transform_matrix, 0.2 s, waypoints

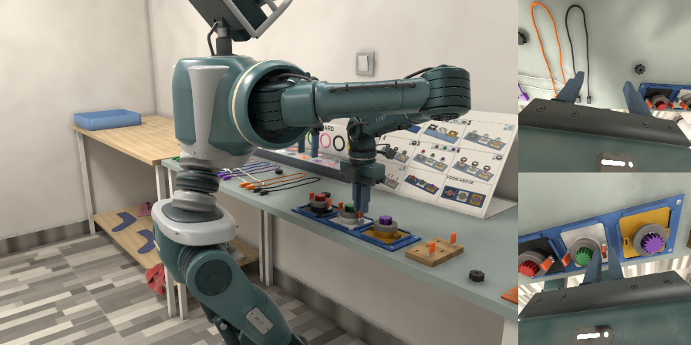R 323 -157 58, 1 0 -100, 18 -98 0, 13. L 381 198 130, -1 0 -100, 1 -100 0, 70. Base. Camera -372 -1037 456, 41 87 -26, 90 -43 -3
right matrix: 0.983 0.183 0.005 0.323 0.183 -0.983 0.000 -0.157 0.005 0.001 -1.000 0.058; gripper: 0.013
left matrix: 1.000 0.011 -0.008 0.381 0.011 -1.000 0.003 0.198 -0.008 -0.003 -1.000 0.130; gripper: 0.070
base: 0.000 0.000 0.000

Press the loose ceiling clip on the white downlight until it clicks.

right matrix: 0.983 0.184 0.007 0.325 0.184 -0.983 0.000 -0.162 0.007 0.001 -1.000 0.069
left matrix: 1.000 0.010 0.000 0.381 0.010 -1.000 0.003 0.197 0.000 -0.003 -1.000 0.130
